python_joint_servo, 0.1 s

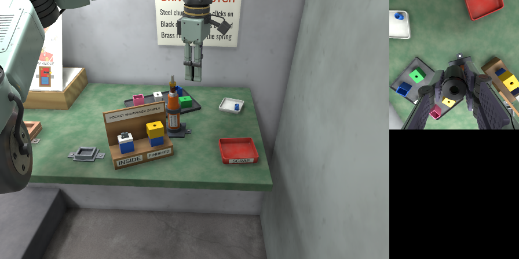R joints -47 110 86 88 -110 -95 -147, 768 4 954, -1 0 -100, -97 -25 1, 29. Torso joints 619. Base. Camera 131 -399 1290, 69 44 -58, 54 -84 1
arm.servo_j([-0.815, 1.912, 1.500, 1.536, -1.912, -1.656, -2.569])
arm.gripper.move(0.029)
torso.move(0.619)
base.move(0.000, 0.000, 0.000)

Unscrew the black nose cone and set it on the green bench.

arm.servo_j([-0.763, 1.868, 1.525, 1.509, -1.865, -1.628, -2.427])
arm.gripper.move(0.018)
